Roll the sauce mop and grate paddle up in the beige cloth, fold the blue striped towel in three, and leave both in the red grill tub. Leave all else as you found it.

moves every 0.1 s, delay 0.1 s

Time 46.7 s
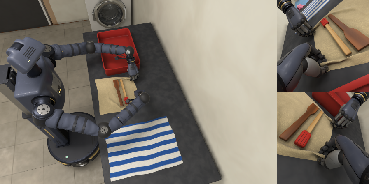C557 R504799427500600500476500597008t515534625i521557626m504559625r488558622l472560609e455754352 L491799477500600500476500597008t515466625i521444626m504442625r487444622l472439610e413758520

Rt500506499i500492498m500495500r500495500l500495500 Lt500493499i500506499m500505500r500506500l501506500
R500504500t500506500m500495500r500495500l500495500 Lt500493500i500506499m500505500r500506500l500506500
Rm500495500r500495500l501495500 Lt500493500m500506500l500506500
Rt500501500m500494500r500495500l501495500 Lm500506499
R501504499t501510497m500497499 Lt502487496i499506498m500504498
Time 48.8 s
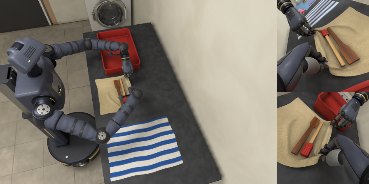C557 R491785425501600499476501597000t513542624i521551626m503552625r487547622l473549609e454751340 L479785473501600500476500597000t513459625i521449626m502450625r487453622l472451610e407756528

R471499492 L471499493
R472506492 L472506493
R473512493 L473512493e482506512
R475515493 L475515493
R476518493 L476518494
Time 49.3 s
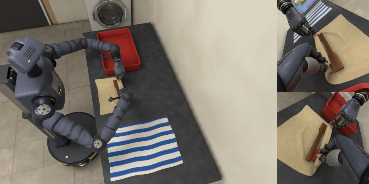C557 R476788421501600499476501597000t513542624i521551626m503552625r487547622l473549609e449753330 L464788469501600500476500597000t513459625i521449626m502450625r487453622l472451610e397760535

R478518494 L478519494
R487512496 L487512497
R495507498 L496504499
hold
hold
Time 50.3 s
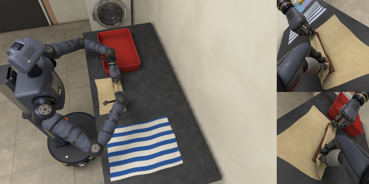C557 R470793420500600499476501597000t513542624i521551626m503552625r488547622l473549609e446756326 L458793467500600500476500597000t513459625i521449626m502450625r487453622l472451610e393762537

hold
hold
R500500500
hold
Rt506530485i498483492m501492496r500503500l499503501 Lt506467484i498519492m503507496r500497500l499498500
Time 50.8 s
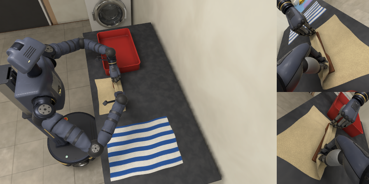C557 R470793420500600499476501597000t513542624i521551626m503552625r488547622l473549609e446756326 L458793467500600500476500597000t513459625i521449626m502450625r487453622l472451610e393762537

Rt503508495i500500498m501506499r499511501l497514502 Lt504489494i500498500m502494499r499485502l496488501
Rt502482500i499518501m501522501r499527501l498526501 Lt503516499i500480500m500478500r498473501l499474501
Rt501472501i499524501m501525501r499530501l501526499 Lt502526500i500475501m501473501r499474500l501473499
Rt501470501i499519499m500520500r501519499 Lt501530501i499479499m501479500r501483499
Rt500485500i499513499m500508499l502508498 Lt500515500i500488499r502492498l502492498
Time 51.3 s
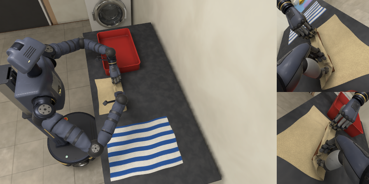C557 R470793420500600499476501597040t515519625i522572626m504576626r487578623l472577610e446756326 L458793467500600500476500597041t515481625i521426627m504424626r486424623l472422610e393762537

Ri499506499r501501499
Rt500501500l500502500 Lm499500500
Rt500501500 Lt500499500m500501500
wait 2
R500499500
L500499499
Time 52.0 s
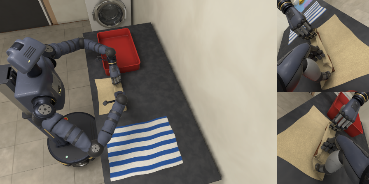C557 R470793420500600499476501597048t515515624i521578625m504579625r488579622l472581609e446756326 L458793467500600500476500597048t515485624i521421626m504422625r487421621l472420609e393762537

hold
hold
hold
R499493500 L499493500
R499482500 L498482500
R491478495 L489477500
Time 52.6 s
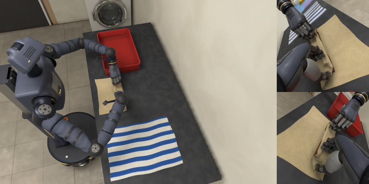C557 R469791420500600499476501597048t515515624i521578625m504579625r488579622l472581609e447754326 L458791467500600500476500597048t515485624i521421626m504422625r487421621l472420609e394761537

R476483489 L474483499
R464491484 L461491498
R458497481501500500500e482495470 L454497497
R457502480 L453501498
R459506481 L455505498
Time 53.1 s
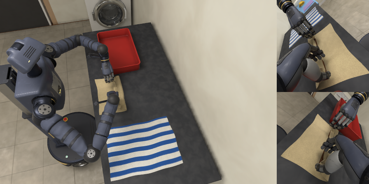C557 R456785414501600500476500597048t515515624i521578625m504579625r488579622l472581609e442752317 L443785467501600500476500597048t515485624i521421626m504422625r487421621l472420609e385759543

R463510484500499501500 L460511498
R469517486 L467517498
R479517490500500501500 L478516499
R491509496 L490508499
hold
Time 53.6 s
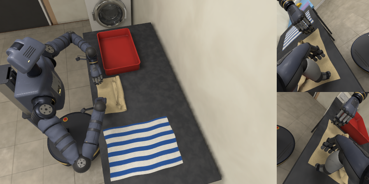C557 R438791406500600500476500597048t515515624i521578625m504579625r488579622l472581609e431752306 L423791466501600500476500597048t515485624i521421626m504422625r487421621l472420609e370757549

R501500500
hold
hold
R498511504500501500500 L499512505
R498522507499502500500 L498524510500501500500
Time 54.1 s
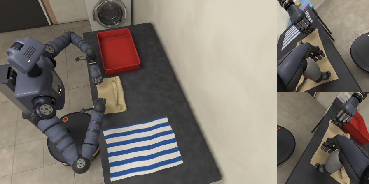C557 R438791405500600500476499597048t515515624i521578625m504579625r488579622l472581609e431752305 L423791466500600500476500597048t515485624i521421626m504422625r487421621l472420609e369757549

R498522506 L498523509
R499515503 L500515505500501500500
R499507500 L500507501
hold
hold
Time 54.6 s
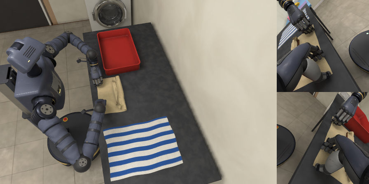C557 R437800408500600500477500597048t515515624i521578625m504578625r488579622l472581609e431756307 L422800469500600500477500597048t515485624i521421626m504422625r487421621l472420609e365758549

Ri501500500
R500502500t500504500i501496500m500496500r500496500l500496500 Lt500496500i500504500m500503500r500504500l500506500
R500502501t500505500i500495500m500495500r500495500 L500502499t500495500i500505500m500504500r500505500
R499502502r500495500l500496500 L501502497i500505500m500504500l500507500
R499502503t500504500i500495500m500495500r500495500l500495500 L501502496t500495500i500505500m500505500r500505500l500506500
R499503503t500504500m500495500r500495500 L501502496i500505500m500505500r500505500l500506500
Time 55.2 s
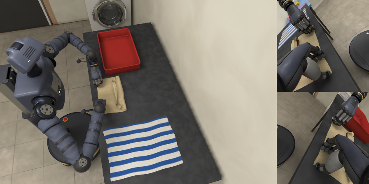C557 R437800408500600500477500597041t515518624i521574625m504574625r488573622l472577609e432756308 L423800468500600500477500597041t515482624i521426625m504425625r488426621l472427609e366759549

R499503504500500500500t500504500i500496500m500496500r500495500l500495500 L501502496t500495500i500505500m500504500l500505500
R499502504t500505500i500496500m500496500r500495500l500495500 L501502496t500495500i500505500m500505500r500504500l500505500
R499502504i500496500m500496500r500495500l500495500 L501502496t500495500i500505500m500504500r500504500l500505500
R499502504t500506500i500496500m500496500r500495500l500495500 L501502496t500494500i500505500m500504500r500504500l500505500
R499502504t500506499i500497500m500496500r500495500l500494500 L501502496t500494500i500505500m500504500r500504500l500504500
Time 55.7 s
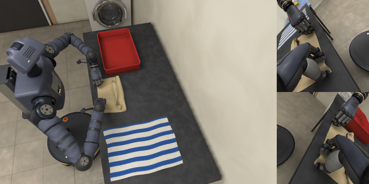C557 R436799410500600500477500597032t515520625i521567625m504567625r488565622l472569609e433757310 L423799466500600500477500597030t515478625i521434625m504433625r488433621l472435609e368760548

R499502504t500507499i500497500m500496500r500495500l500494500 L501502496t500494500i500505500m500504500r500504500l500504500
R499502504t501507500i500497501m500496501r500494500l501494500 L502502496t500493500i500505500m500504500r500504500l500504500
R499502504i500497500m500496500r500494500l501494500 L501502496t501493500i500506500m500504501r500504500l500504500
R499502504t500505500i500497500m500495500r500494500l500494500 L501502496t501493499i500506499m500504500r500504500l500504500
R499502504t500507500i500496500m500495500r500494500l500494500 L501502496t501492499i500506500m500505500r500504500l500504500
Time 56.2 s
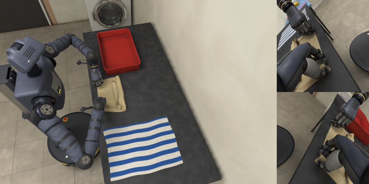C557 R436799412500600500477500597020t515526625i521561625m504561625r488557622l473560609e434758311 L423799464500600500477500597018t514472625i521441626m504438625r488439621l472441609e369761547

R500502503t500508499m500495500r500494500l500494500 Lt500493500i500505500m500505500r500504500l500504500
Rt501508499i500496500m500495500r500494500l500494500 Lt500495500i500505500m500505500r500504500l501505500
Rt500508499i500496500m500495500r500495499l500495500 Lt500495500i500506499m500505500r500505500l501505500
Ri500496500m500495500 Lt500493500i500505499m500505500r500505500l500505500
Rt500505500i500496500m500495500 Li500504499m500505500r500505500l500503500
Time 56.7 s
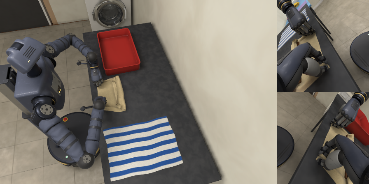C557 R435799413500600500477500597006t515533624i521556625m504554625r487548622l472551610e435759312 L424799463500600500477500597002t515465625i521449626m504446625r487445621l472448609e370762547

Rt500505500i500495500m500495500 Lt500493499m500506499r500505500
R501503499t500505500i500495500m500495500 Li499502499m500502499r500505500
Rt500505500i500495499m500499500 Lt502480493i499509496m500505497
Rt500506500i500495499 Lt503468486i498516493m501508495
Ri500497499m500498499 L501503499t505459479i497520490m501511494
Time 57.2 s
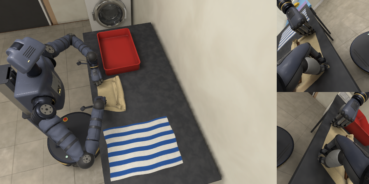C557 R435799414500600501477500597000t515538625i521551626m504549626r488547621l472549610e435759312 L424799463500600500477500597000t515463626i521452625m504449626r487453622l472451609e370762547

Rt502516494i499490496m501494497
Rt503528486i498482492m501490495 Lt506461480
Rt505537480i497477489m501488494
Rt505536481
hold
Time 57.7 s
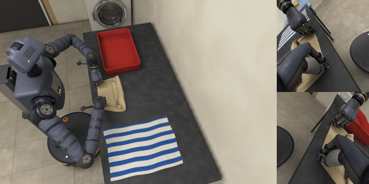C557 R435799414500600500477500597000t515540625i521550626m505548625r488547621l472549610e435759312 L424799463500600500477500597000t514461625i522451625m505449625r487453622l472451609e370762546

Ri497479490 L500502500
R502492499 L503491501
R505476500 L506475502
R511465502 L511464503
R514463504 L514463504
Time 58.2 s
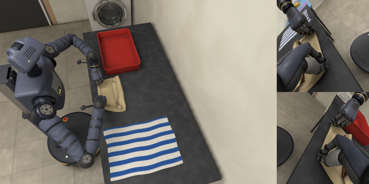C557 R437795414500600500477500597000t516539625i522549625m508548626r488547621l472549610e436757313 L425795464500600500477500597000t514461625i522451625m505449626r487453622l472451609e372761547

R519466505 L520467505
R525470507 L525470506
R529473507 L528473506
R529475507 L530475507
R532481508 L532482508
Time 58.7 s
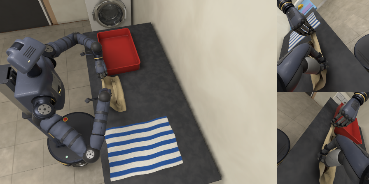C557 R448777416500600500477500597000t516540625i521549625m508549626r488547621l472549610e443751319 L436777466500600500477500597000t514460625i522451625m505449626r487453622l472451609e383756544

R535490509 L535490509
R538497509 L537497509
R539501509 L538501509
R537508509 L537508509
R534515508e507501516 L535515509
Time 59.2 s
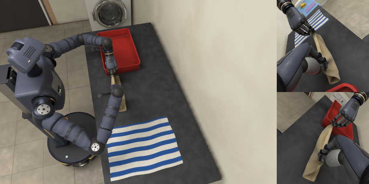C557 R467772421499600500477500597000t516539625i521549625m508549626r488547621l472549610e449749328 L455772471499600500477500597000t514460625i522451625m505449626r487453622l472451609e395754539

R531521508 L532521508
R530524507 L530524507
R526529506 L526528507
R522533505 L521532506
R514536503 L513535503
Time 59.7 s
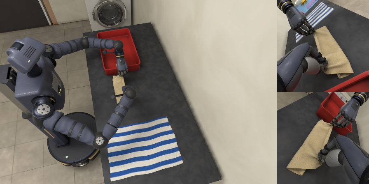C557 R484783425499600500477500597000t516539625i521549625m508549627r488547621l472549610e452752337 L473783475499600500477500597000t514460625i522451625m505449626r487453622l472451609e403757532

R507536501 L506537502e497511496
R502526500 L502527501
R500511500
L499501500
hold
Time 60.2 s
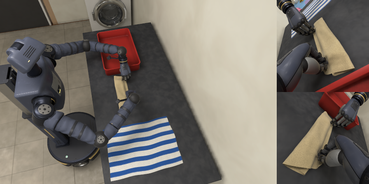C557 R488798426500600500477500597000t516539625i521549625m508549627r488547621l472549610e451758340 L476798475500600500477500597000t514460625i522451625m505449626r487453622l472451609e403762529

L500501500
hold
hold
R501501500
hold
hold
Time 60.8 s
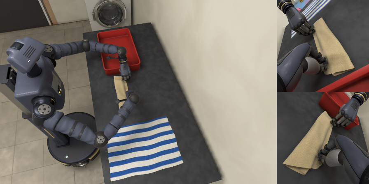C557 R488798425500600500477500597000t516539625i521549625m508549627r488547621l472549610e451758339 L476798475500600500477500597000t514460625i522451625m505449626r487453622l472451609e402762529

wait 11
Rt503530485i498485493m497492495r499504501l499503500 Lt505469485i497515493m500506496r500496501l499497501
Rt501508495i500503499m496507498r499512502l498513502 Lt503491495i499494501m499492499r499485502l497487502
Rt500482500i500522501m497524499r498527501l499525501 L500500500t501517499i499478501m499480500r499475502l499475501
Rt500474501i499524501m499527500r499526500l501523500 Lt501526500i500476500m499477500r500477500l501475500
Rt500473501i499519499m499520500r501518499 Lt501529501i498478499m500482500r501486499l502485499
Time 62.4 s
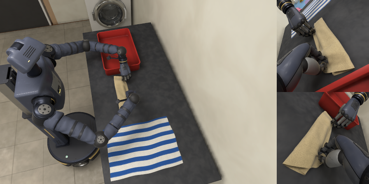C557 R488798425500600500477500597002t515539623i522556626m504558625r486560623l470563611e451758340 L476798476500600500477500597002t515459623i522444626m504440625r487439623l470438611e402762529

Rt500487500i500512499m500509500r502508499l502508498 Lt500514500i499487499m500491500r501491498l502491499
R499499500t500497499i500506499l501505499 Lt500504500l501495499
Ri500503500m500501500 Li500498500
Rt500501500l500502500
hold
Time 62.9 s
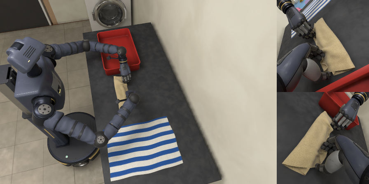C557 R488798425500600500477500597048t515515624i521578625m504578626r488579622l473581609e451758339 L476798475500600500477500597048t515485624i521421625m504422625r488422622l473419609e402762529

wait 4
L500499500
R500499500
R500491500 L500491500
R500479500 L500479500
R504471499500503500500 L501471498500494500500
R510469498500506500500 L502470496500485500500
R516473498500509500500 L504474494500478500500
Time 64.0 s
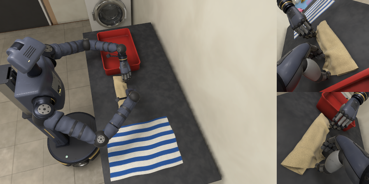C557 R489789425500600500480500598048t515515624i521578625m504578626r488579622l473581609e453753339 L477789475500600500471500596048t515485624i521421625m504422625r488422622l473419609e403758531

R518481498500511500500e505486500 L505482493500475500500
R520488498500512500500 L506488493500473500500
R520491497500512500500 L505491493500473500500
R520492498500511500500 L505492493500473500500
R519493498500511499500 L505494493500473500500
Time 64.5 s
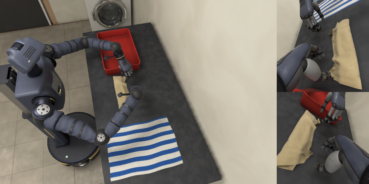C557 R500781424500600500501500600048t515515624i521578625m504578626r488579622l473581609e454748340 L479781471500600500430500572048t515485624i521421625m504422625r488422622l473419609e402757533

R519495498500512499500 L505495492500473500500
R519496498500512500500 L505495492500473500500e508497494
R520495498500512500500 L505495492500472500500e511495492
R519495498500511500500 L506495493500472500500e513498489
R519496497500511499500 L505496493500473500500
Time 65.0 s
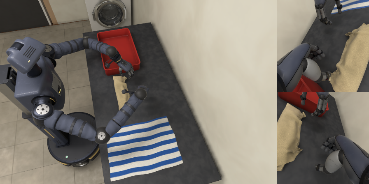C557 R509778423500600500520500598048t515515624i521578625m504578626r488579622l473581609e455746342 L482778468500600500406500533048t515485624i521421625m504422625r488422622l473419609e405755530

R519496497500512499500 L505496493500473500500
R520495498500512500500 L506495492500473500500
R519495498500511500500 L506495492501473500500
R519495498500511500500 L505495493501473500500
R520495498500512499500 L505495493500473500500
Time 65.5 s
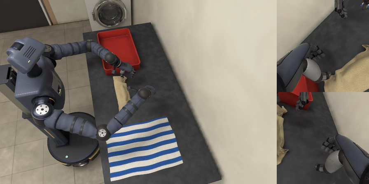C557 R520776421500600500541500591048t515515624i521578625m504578626r488579622l473581609e457743345 L485776464500600500401500483048t515485624i521421625m504422625r488422622l473419609e414755520

R519494498500512499500 L505495493500473500500
R519494498500511500500 L505495493501473500500
R519494497500511500500 L505494492501473500500e518486474
R519493498500512499500 L505494492500474500500e518472480
R514495499499509499500 L504494495500480500500e513470489
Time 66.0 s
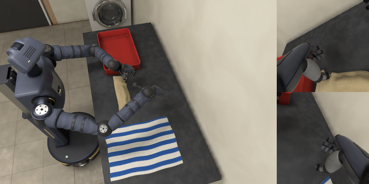C557 R530773420500600500559500581048t515515624i521578625m504578626r488579622l473581609e458740349 L488773460500600500422500437048t515485624i521421625m504422625r488422622l473419609e424752506

R506497499 Le507482495
hold
L500500500500500500500
hold
R500500500
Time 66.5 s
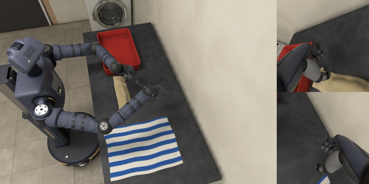C557 R534771420500600499565500576048t515515624i521578625m504578626r488579622l473581609e459738352 L489771459500600500435500424048t515485624i521421625m504422625r488422622l473419609e427744503

hold
hold
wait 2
B500500499
B500500492
B500500480
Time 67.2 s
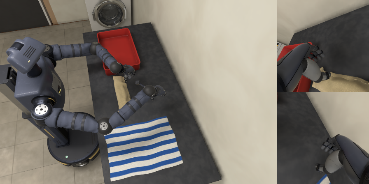C557 R534771419500600499565500576048t515515624i521578625m504578626r488579622l473581609e459738352 L489771459500600500435500424048t515485624i521421625m504422625r488422622l473419609e427744503

R500500498 L500500498 B499500466
B499500454
R500500497 B499500443
L500500498 B499500434
R499500499 L500500499 B498500428
